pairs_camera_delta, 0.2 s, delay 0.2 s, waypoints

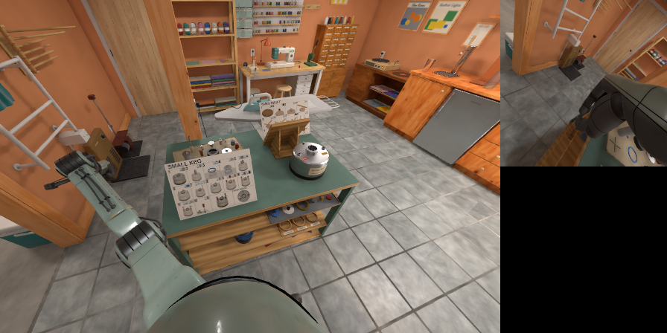R -633 85 763, -2 69 72, -55 -61 57, 2, tips 20 40 147, 22 69 148, 8 52 88, -13 48 79. Base. Head -12 44. Camera 819, 0 -72 -69

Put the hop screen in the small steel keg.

position x=+0 y=-1 z=+1 rotation rx=+0.1 ry=+0.8 rz=+0.6 grip=+10 thumb thumb_x=-1 thumb_y=-6 thumb_z=+2 index index_x=-1 index_y=+9 index_z=+2 middle middle_x=+0 middle_y=+0 middle_z=+1 ring ring_x=+0 ring_y=+0 ring_z=+1 | base forward=+48 left=-2 turn_left=-5.5
